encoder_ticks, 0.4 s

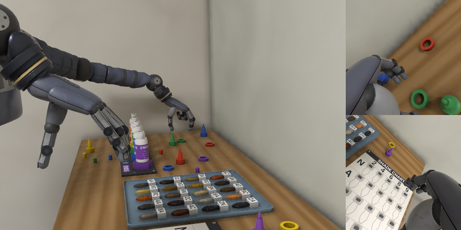R joints 88 93 -84 136 -105 60 -150, 407 -315 237, 0 0 -100, 96 30 0, 96, tips 15 -12 123, 21 106 124, 4 106 125, -13 107 122, -28 104 102. L joints 43 71 -51 52 102 -43 -31, 535 660 63, 0 -1 -100, -100 -5 0, 57, tips 15 -10 124, 24 -82 125, 6 -83 125, -10 -40 66, -21 -39 59. Torso joints 764. Base. Camera 573 -849 395, -5 98 -18, 100 4 -5
3049,3112,1094,3599,858,2729,341,96,15,-12,123,21,106,124,4,106,125,-13,107,122,-28,104,102,2538,2856,1466,2635,3205,1558,1699,57,15,-10,124,24,-82,125,6,-83,125,-10,-40,66,-21,-39,59,764,0,0,2048

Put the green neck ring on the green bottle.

3049,3110,1094,3598,858,2730,342,96,15,-12,123,21,106,124,4,106,125,-13,107,122,-28,104,102,2528,2838,1468,2612,3208,1574,1682,52,15,-15,124,24,-78,125,6,-79,125,-10,-40,65,-21,-39,59,764,0,0,2048
